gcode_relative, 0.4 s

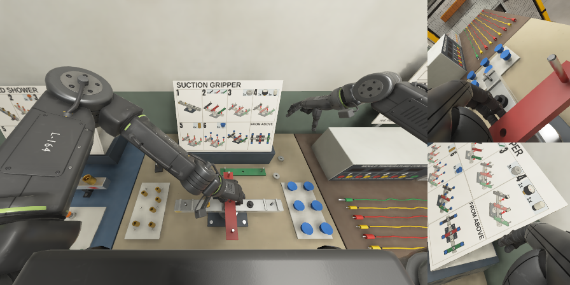R 513 -325 282, 0 0 -100, 77 64 0, 81, tips 13 -11 103, 20 89 104, 5 90 105, -9 34 56, -18 33 50. L 270 -59 138, 1 0 -100, 0 100 0, 30, tips 12 -17 104, 20 -60 105, 5 -60 105, -8 -34 48, -18 -34 44. Base. Head 0 52. Camera 129 -2 649, 61 0 -79, 0 -100 0

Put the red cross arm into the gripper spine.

T2 G91 G1 X0.3 Y0.1 Z-9.1 A0.0 B0.0 C0.6 S15.3
